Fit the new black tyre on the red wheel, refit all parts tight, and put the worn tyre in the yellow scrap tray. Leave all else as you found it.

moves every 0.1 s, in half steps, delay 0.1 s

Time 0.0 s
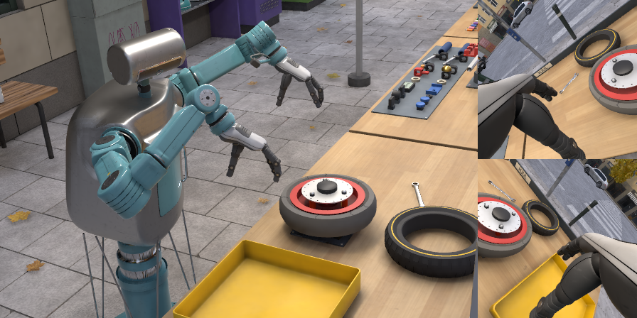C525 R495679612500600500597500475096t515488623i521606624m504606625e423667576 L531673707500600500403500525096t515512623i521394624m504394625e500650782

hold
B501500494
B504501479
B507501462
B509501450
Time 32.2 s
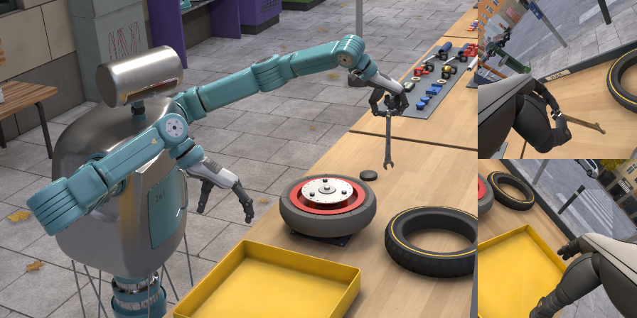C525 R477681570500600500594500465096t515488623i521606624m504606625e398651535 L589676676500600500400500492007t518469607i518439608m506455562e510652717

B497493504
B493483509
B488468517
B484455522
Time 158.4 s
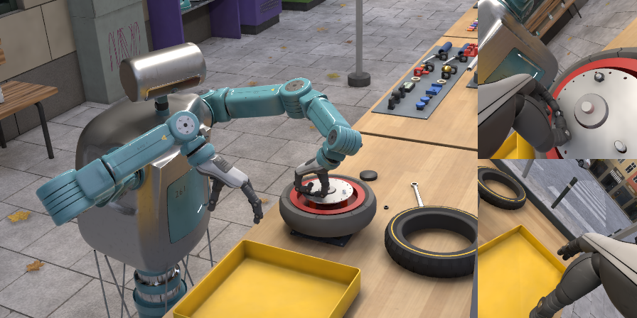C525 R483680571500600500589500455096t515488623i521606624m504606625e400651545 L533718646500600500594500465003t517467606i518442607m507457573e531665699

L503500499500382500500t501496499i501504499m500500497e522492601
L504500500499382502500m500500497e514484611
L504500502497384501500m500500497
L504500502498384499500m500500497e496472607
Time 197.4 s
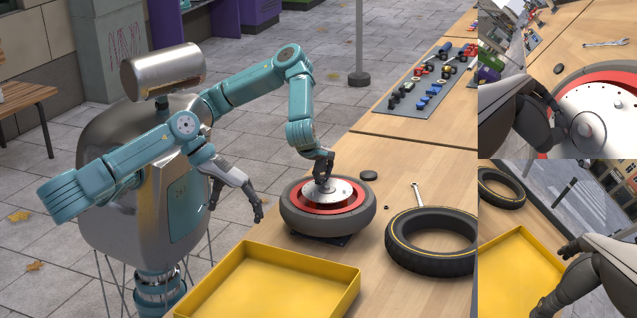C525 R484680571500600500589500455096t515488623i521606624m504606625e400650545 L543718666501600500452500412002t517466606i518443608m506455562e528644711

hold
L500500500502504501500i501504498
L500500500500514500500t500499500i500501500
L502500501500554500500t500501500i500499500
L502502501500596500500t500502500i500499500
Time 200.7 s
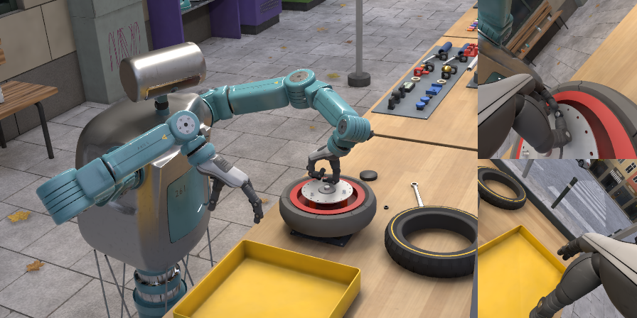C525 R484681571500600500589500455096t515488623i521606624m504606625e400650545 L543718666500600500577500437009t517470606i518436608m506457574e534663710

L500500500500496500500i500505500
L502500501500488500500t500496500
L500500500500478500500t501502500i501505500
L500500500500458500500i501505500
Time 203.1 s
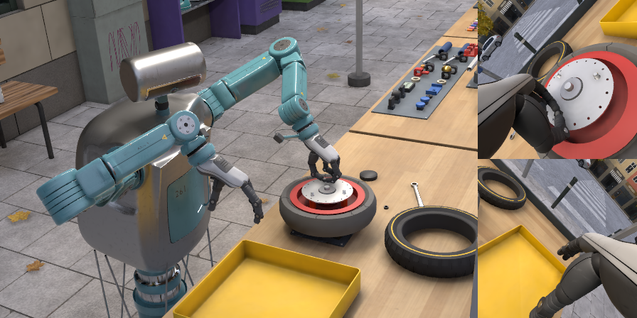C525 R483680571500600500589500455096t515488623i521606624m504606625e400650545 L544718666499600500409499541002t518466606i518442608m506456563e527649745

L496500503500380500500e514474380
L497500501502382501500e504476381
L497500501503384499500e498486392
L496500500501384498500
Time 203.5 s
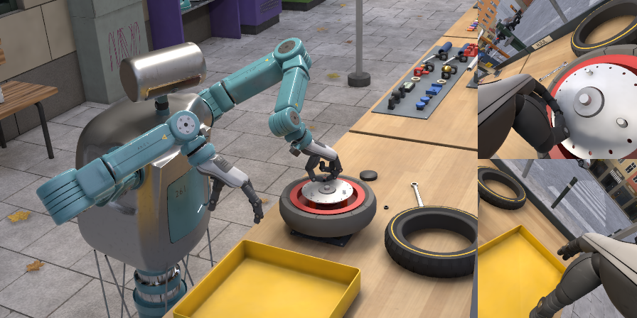C525 R483681571500600500589500455096t515488623i521606624m504606625e400650545 L544718666499600500410499456002t518466606i518442608m506456563e529644721

L496500500500394500500e498508430
L497500501500436500500
L498500499500478500500
Lt500499500
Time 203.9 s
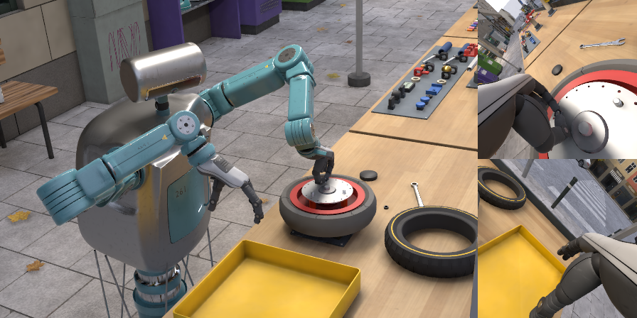C525 R484680571500600500589500455096t515488623i521606624m504606625e400650545 L543718666500600500451500413002t518466606i518442608m506456563e528646711

Li501505497
Li501504498
L499500502500504500500t500499499i500501499
L499500502500516500500t500500499i500499500
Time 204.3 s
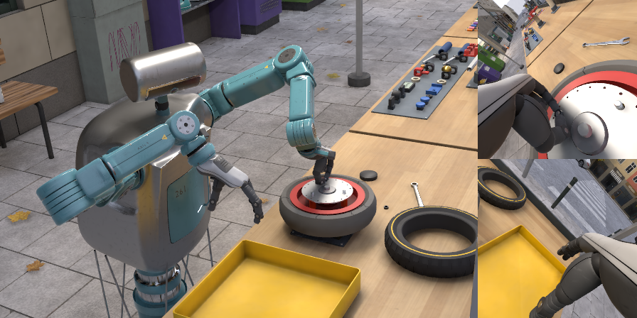C525 R483680571500600500589500455096t515488623i521606624m504606625e400650545 L543718666500600500450500413002t518466606i518442608m506456563e528646712

L502500501500556500500t500501499i500498500
L502500501500598500500t500502500i500498500
L504500502498616499500t500503501i500498500e499490589
L504500502498620499500t499505501i499497500
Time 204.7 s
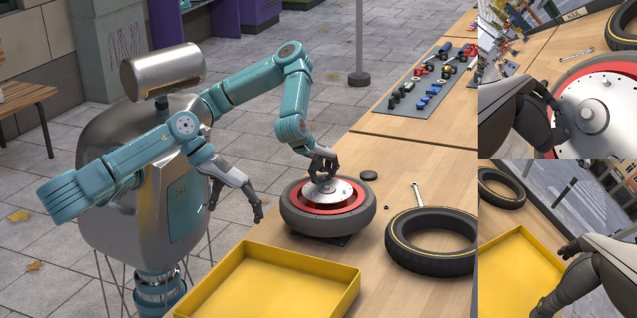C525 R483680571500600500589500455096t515488623i521606624m504606625e400651545 L544718667500600500410500456006t518468606i518439608m506456563e529644723

L503498499500620500500i499497500e493512615
L503498499500618500500t500501500m500500501
L503500499500614500500t500499500i500498500m500501504e483534614
L503502499498610499500m500500506
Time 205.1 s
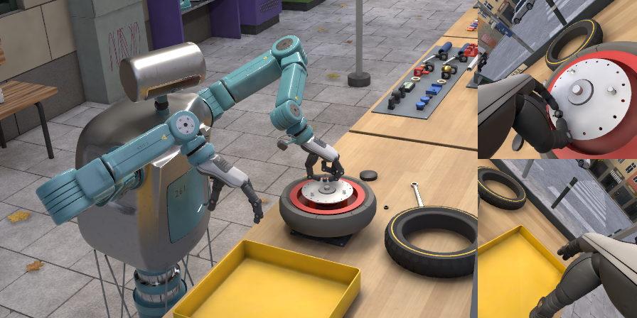C525 R483680571500600500589500455096t515488623i521606624m504606625e400650545 L544718666500600501409499541010t518471606i518436608m506456564e527649747

L504500497498598499500m500500506
L503500499499586502500m500500506e486522547
L501500498499582502500m500501505
L502498496498580499500e504540518
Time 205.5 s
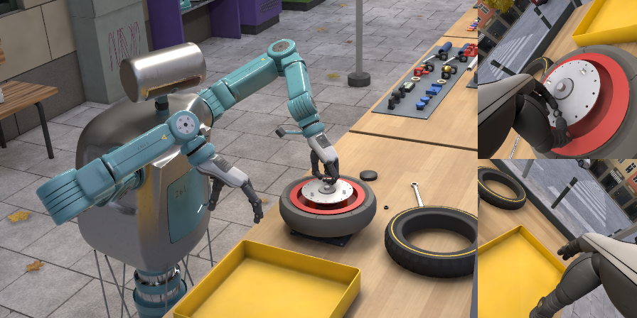C525 R483680571500600500589500455096t515488623i521606624m504606625e400650545 L544718666500600500454500589010t518471606i518436608m506457572e524655758

L504500497498578499500m500500502e515560506
L503502499500578500500e520568493
L501502498501588498500e527568472
L498500499501602498500
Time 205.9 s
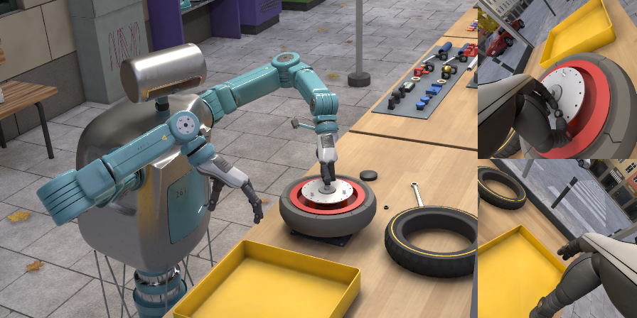C525 R484680571500600500589500455096t515488623i521606624m504606625e400650545 L545718666500600500512500599010t518471606i518436608m506457574e528668757

L496500498500612500500
L496500495500618500500
L497500496500620500500
L496500498501620498500e522498389
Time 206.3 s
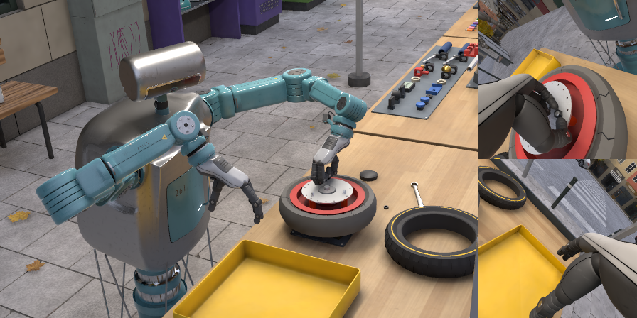C525 R484681571500600500589500455096t515488623i521606624m504606625e400650545 L544718665500600500582501557010t518471606i518436608m506457574e534673739

L496500500501620498500
L496498500501622498500e504486397
L498500499501622498500e494458403
L500498500502620496500e484432418
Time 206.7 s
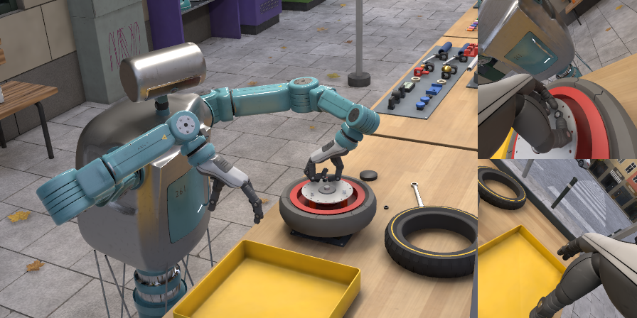C525 R484681571500600500589500455096t515488623i521606624m504606625e400650545 L543718665498600499596501473010t518471606i518436608m506457574e536670717

L501498503502590496500e483436445
L501498503501542498500
L502500501501510498500
hold
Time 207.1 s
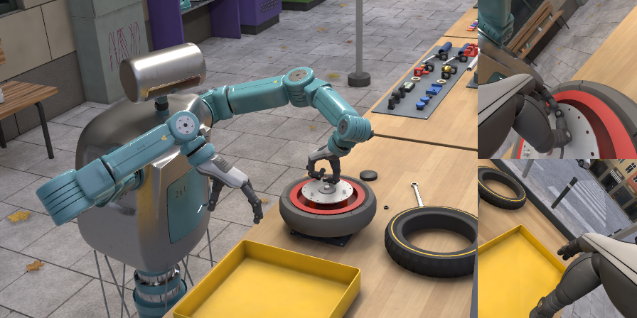C525 R484680571500600500589500455096t515488623i521606624m504606625e400651545 L543718665499600500577500437010t518471606i518435608m506457574e533662710

Lt500499500i500501500
L500500500500498500500t500495500i500505500
L500500500500494500500
L500500500500486500500i501505500
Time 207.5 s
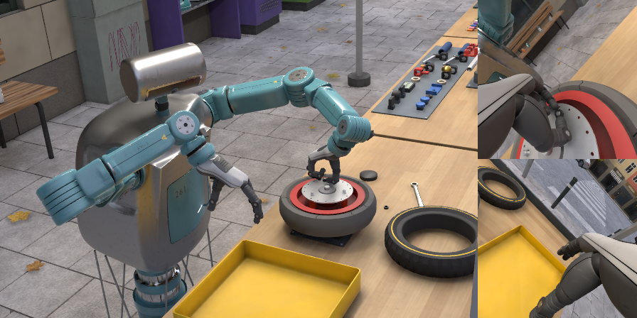C525 R483680571500600500589500455096t515488623i521606624m504606625e400651545 L543718665500600500579500438005t518468607i518439608m506457574e534662710

L500500500500476500500t500502500i501506500
L502500501500448500500i500501499
L503502499498412499500t500499498i500502498m500500499e507500550
L504502500498390499500t501496498i501503497m500500497
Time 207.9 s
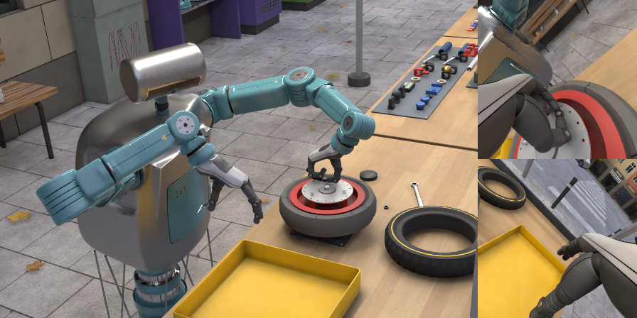C525 R483680571500600500589500455096t515488623i521606624m504606625e400651545 L543718665500600500596500472005t517469606i518442608m506457574e534662716

L503498499500384500500e500494591
L503498499499382502500t501497499i501504499m500500497
L504498502499382502500t500497499m500500497e484488608
L504498502498382499500t500497499i500504499m500500497
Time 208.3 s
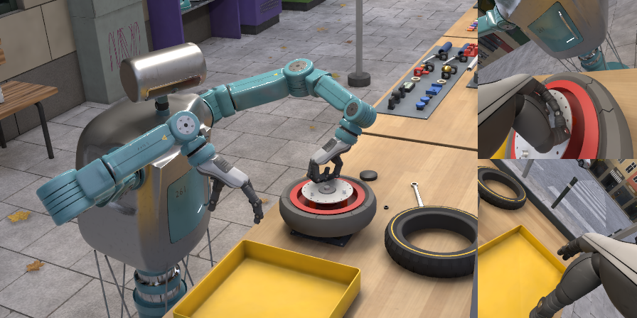C525 R484680571500600500589500455096t515488623i521606624m504606625e400650545 L544718665500600501584499555002t518466606i519442608m507456570e533661736

Re500500500 L502498501498382499500m500500497e466474598
L501500503497388501500m500500497
L501500503497398501500i501505498m500500497e462460561
L501498503497408501500
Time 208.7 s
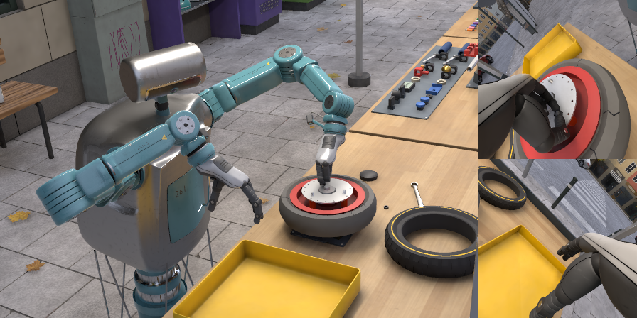C525 R483680571500600500589500455096t515488623i521606624m504606625e400651545 L544718665500600501518499598001t517466606i518442608m507456566e526654753

L501498503497424501500m500500497e467436509
L499500502498438499500
L499500502500444500500e475436479
L499500502502444501500i500504497m500499499e484458484
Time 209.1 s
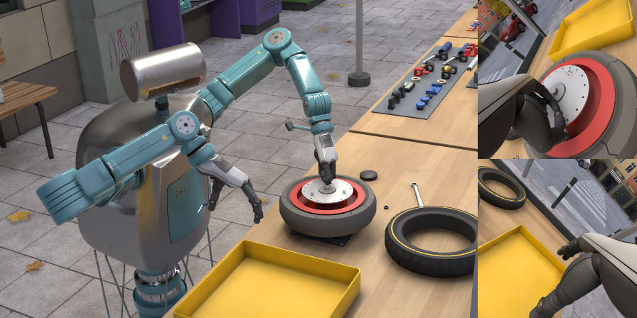C525 R483680571500600500589500455096t515488623i521606624m504606625e400650545 L544718666500600500469500595001t517466606i519443608m507456563e520641753

L498500504501442503500e495486493
L498500504500438500500i501505497e509514500
L499500502498434499500e519530499
L499500502500424500500e529538484
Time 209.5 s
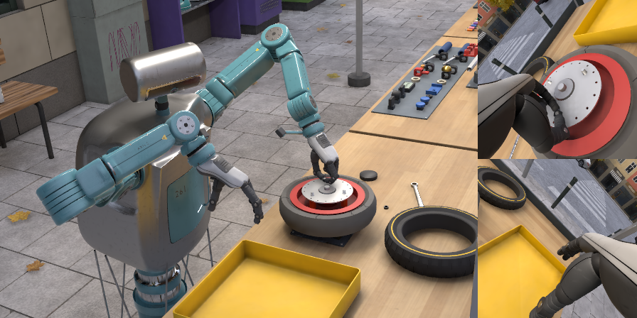C525 R483681571500600500589500455096t515488623i521606624m504606625e400650545 L544718666500600500431500572002t517466606i518442608m507455563e521642751

L499500502500406500500e540544456
L498500504500390500500
L496498503500382500500
L497498501502380501500
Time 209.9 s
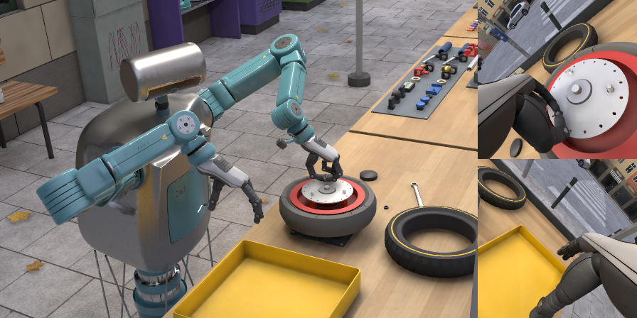C525 R483680571500600500589500455096t515488623i521606624m504606625e400650545 L544718666499600499400499494002t518466606i519442608m507455563e528645737

L497500501500382500500e506488387
L496500500501382498500e498490396
L496498500503382499500e496500409
L496498498502402501500
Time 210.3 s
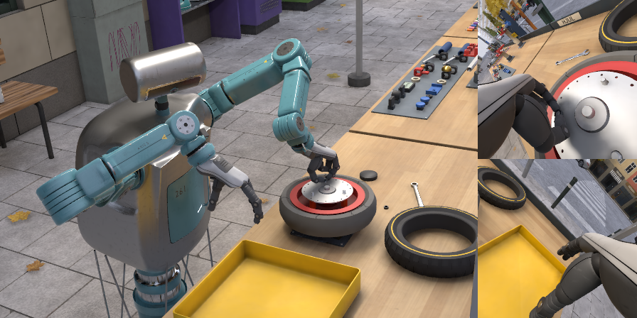C525 R483681571500600500589500455096t515488623i521606624m504606625e400650545 L543718666500600500432500427002t518466606i519442608m507455563e528643715

L498500499500446500500
hold
Lt500499500
Li500504498m500500501
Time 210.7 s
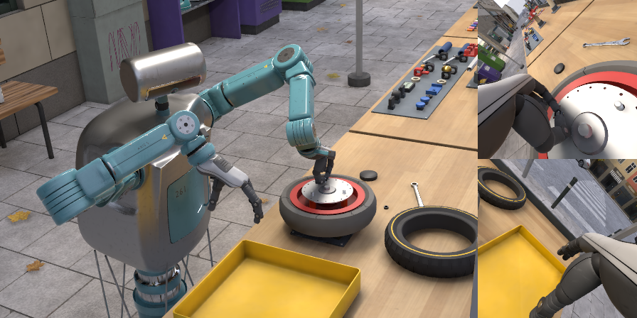C525 R483680571500600500589500455096t515488623i521606624m504606625e400650545 L543718666500600500451500413002t518466606i519443608m507455563e528645711

Li500502499
L497498501500504500500t500500499i500501500m500500499
L499500502500522500500i500499500m500500499
L502500501500566500500t500502500i500499500e499488538
L502500501500604500500t500502500i500498500
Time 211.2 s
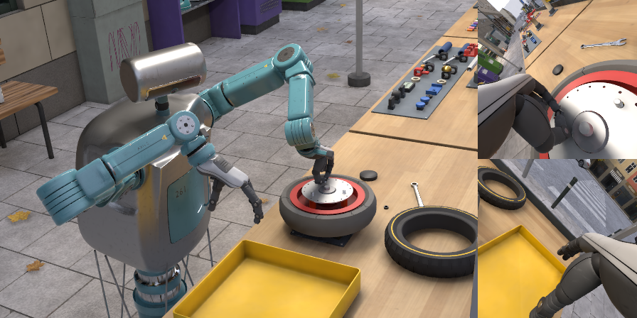C525 R483681571500600500589500455096t515488623i521606624m504606625e400650545 L543718666500600500440500420003t518467606i518441608m507455562e528644715

L502500501500618500500t500503501i500497500e497488588
L503500499498620499500t500504501i500496499
L503500499500620500500t500502500e493516615
L502500501500618500500i500497500m500501504
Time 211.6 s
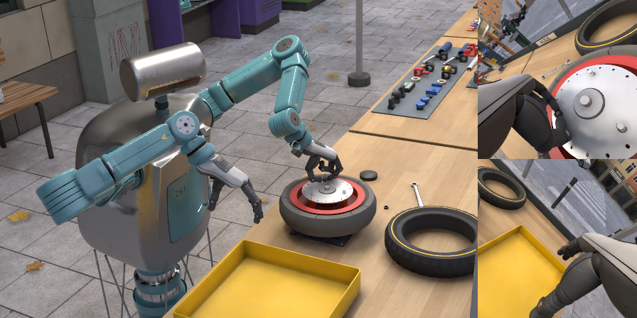C525 R483681571500600500589500455096t515488623i521606624m504606625e400650545 L544718666500600500400500493009t518471607i518437608m507455562e527644736

L503500499500612500500i500499500m500502507e484536612
L503500499500606500500m500501509
L504498497498594499500
L503500499499584502500m500499504e487522543
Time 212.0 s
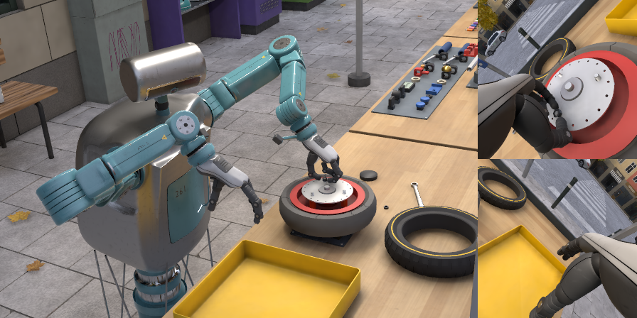C525 R483681571500600500589500455096t515488623i521606624m504606625e400651545 L544718666500600501426500568009t518471606i518436608m507457570e524652755

L503500499499578502500m500499503
L504498497498576499500e506540515
L504500497498578499500e518564505
L501502498500580500500e522574494
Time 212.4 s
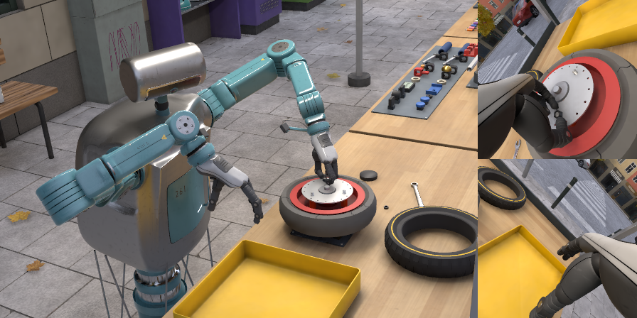C525 R483680571500600500589500455096t515488623i521606624m504606625e400650545 L544717666500600500475500597010t518471606i518436608m507456574e525660759

L499502497500590500500e529574473
L498500499501602498500
L496500498501612498500
L497500496500618500500
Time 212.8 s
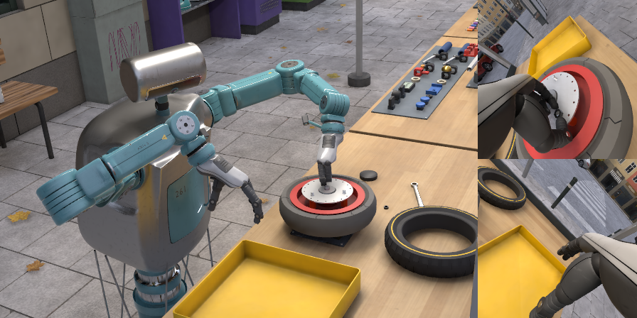C525 R483680571500600500589500455096t515488623i521606624m504606625e400650545 L544718666500600500542500591010t518471606i518436608m507456574e531671749

L497500496500620500500
L496500498500622500500e521494388
L496500500501622498500
L498500499502622496500e503484392
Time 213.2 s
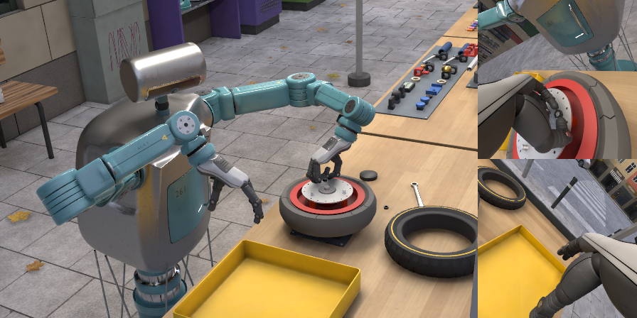C525 R483680571500600500589500455096t515488623i521606624m504606625e400650545 L544718665499600499597501525010t518471606i518436608m507456574e536672727

L497502501502620496500e495466406
L497500501502618496500e484436421
L499498502501586498500e485444448
L501496503501538498500
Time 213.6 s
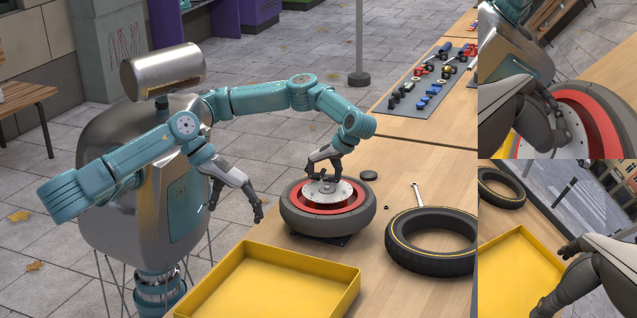C525 R483680571500600500589500455096t515488623i521606624m504606625e400650545 L543718665499600499583500444010t518471606i518436608m507456574e534663711

L504500502501508498500
hold
Lt500499500i500501500
L498500499500498500500t500495500i500505500
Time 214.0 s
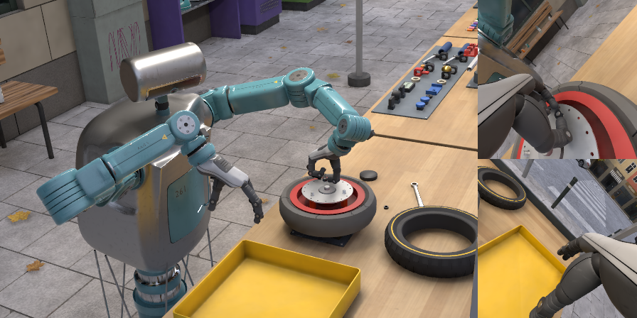C525 R483680571500600500589500455096t515488623i521606624m504606625e400650545 L543717665500600500577500437010t518471606i518436608m507456574e534662710

L500500500500494500500
L500500500500484500500i500505500
L500500500500474500500t500502500i501505500
L502502501500444500500t500501499i500501499e503498527
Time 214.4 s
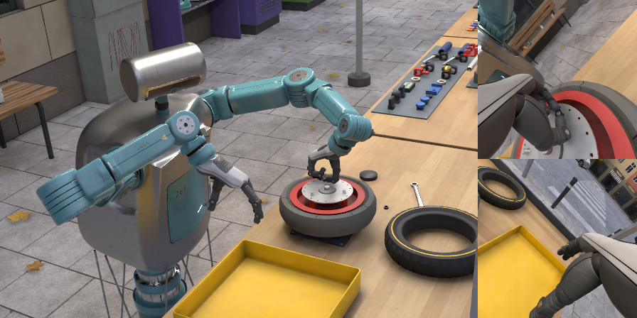C525 R483680571500600500589500455096t515488623i521606624m504606625e400650545 L543717665500600500582500443004t518467607i518441608m507456574e534663711

L503502499500410500500t500498498i500502498m500500498
L504500500500390500500t500496498i500502498m500500497
L503500499500384500500m500500497e499498598
L502498501498382499500t501497500i501504499m500500497
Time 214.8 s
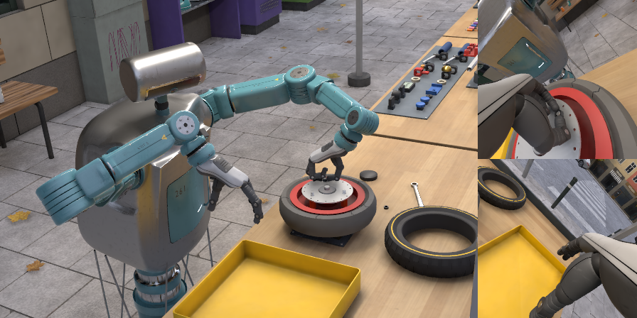C525 R483681571500600500589500455096t515488623i521606624m504606625e400650545 L544718665500600500600500506003t517467605i518442607m507456572e535663726

L504498502497382501500m500500497e482486611
L504500502497382501500m500500497
Re498500499 L503500504499384502500i500505498m500500497e466476595
L501500503499392502500
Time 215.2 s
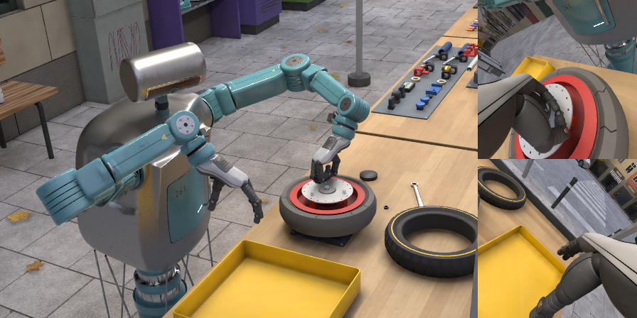C525 R483680571500600500589500455096t515488623i521606624m504606625e400650545 L544717665501600500560499580002t518466606i519442608m507456568e530659747

L501500503498402499500t500497499m500500497
L500500504498410499500e465448535
L498500504498422499500m500500497
L498500504500434500500
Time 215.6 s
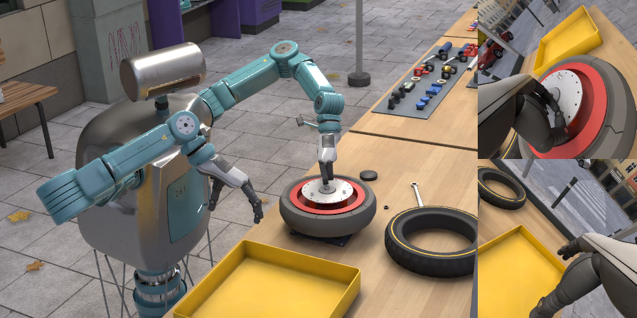C525 R483680571500600500589500455096t515488623i521606624m504606625e400650545 L545717666500600500494500600002t517466606i518442608m507456565e523649755

L498500504500440500500e479448488
L498502504500438500500m500499499e490474490
L496502503500434500500e503502495
L498502504501430498500e516526495
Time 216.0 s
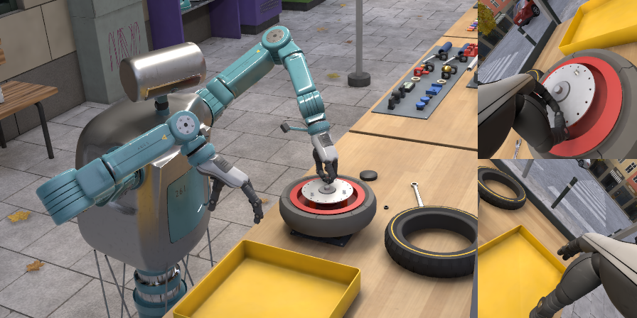C525 R483681571500600500589500455096t515488623i521606624m504606625e400650545 L544717666499600500450500586002t517466606i518442608m507455563e521643754

L498500504501426498500e526536487
L498500504501410498500e531524456
L499500502501394498500
L497500501501386498500e520472390
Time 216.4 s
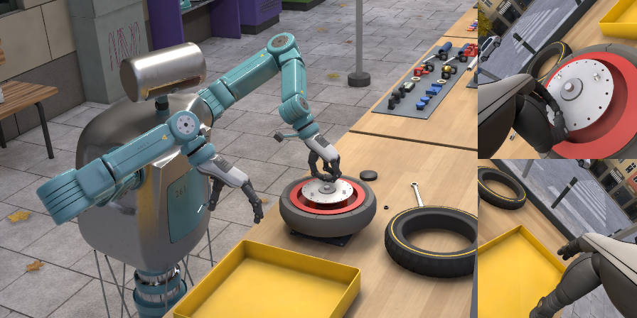C525 R484680571500600500589500455096t515488623i521606624m504606625e400650545 L544717666499600499409499542002t517466606i518442608m507455563e526647745

L497500501501382498500
L497500501503382499500e506480382
L496498500503382499500
L496498500503382499500e495496401
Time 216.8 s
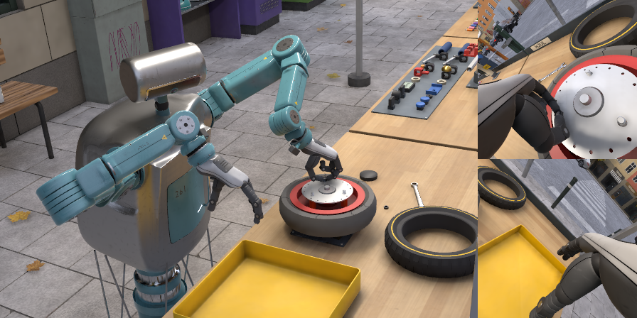C525 R483680571500600500589500455096t515488623i521606624m504606625e400650545 L544717667499600499409499459002t517466606i518442608m507455563e528643721

L496500498503392499500
L496500498501432498500
L498500499500476500500
hold
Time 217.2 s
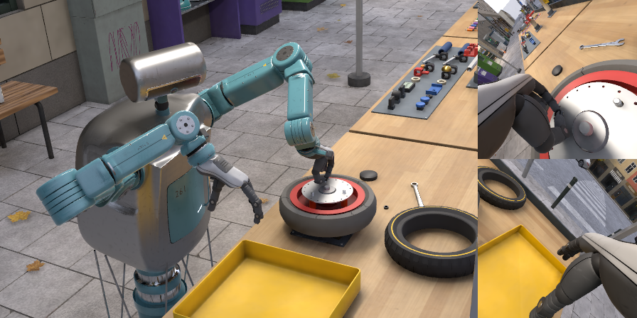C525 R484680571500600500589500455096t515488623i521606624m504606625e400650545 L543717666500600500451500413002t517466606i518442608m507455563e527644711

Lt501499499i501504497
Lt501499500i501502499
Lt500499500i500501500
L500498500500512500500t500501500i499500500
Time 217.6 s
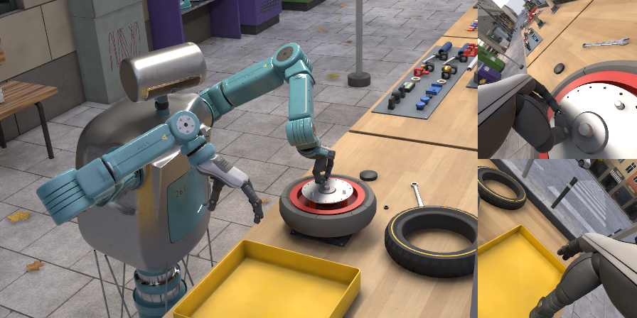C525 R483680571500600500589500455096t515488623i521606624m504606625e400650545 L543717666500600500450500413003t518466606i518442608m507455563e527644711

L502500501500554500500t499502500i499499500e494482527
L502500501500596500500t500503500i500498500
L502500501501616498500t500503500i500498499
L504500502498618499500t500504500i500496499
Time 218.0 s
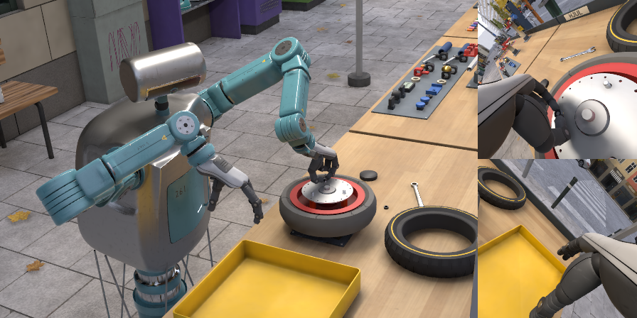C525 R483680571500600500589500455096t515488623i521606624m504606625e400650545 L544717666500600500411500455007t517469606i518439608m507455563e527641722

L504500500500618500500t500501500e496512614
L503500499500618500500i500497500m500501502
L501500498500616500500m500501506e486534613
L503500499500610500500
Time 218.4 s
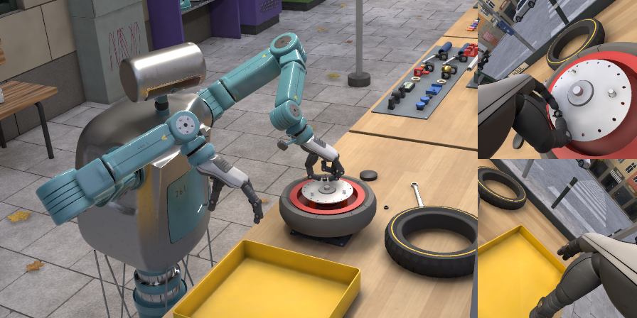C525 R483680571500600500589500455096t515488623i521606624m504606625e400650545 L544717666500600500408500539009t517470606i518436608m507456565e526646746

L503500499498598499500m500500506
L503500499497586501500m499500506e485524551
L503500499499580502500
L504498497500578500500m500500503e505542519
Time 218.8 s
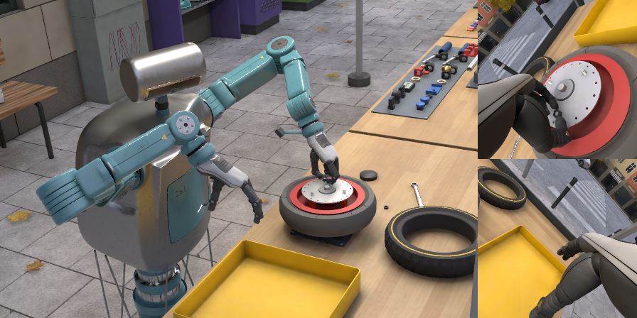C525 R483680571500600500589500455096t515488623i521606624m504606625e400650545 L544717666500600500452500588009t517470606i518436608m506456573e523652757

L502500496500576500500e518572512
L501502498500578500500e521578500
L500500500501586498500e526570478
L499500497501600498500e531564456
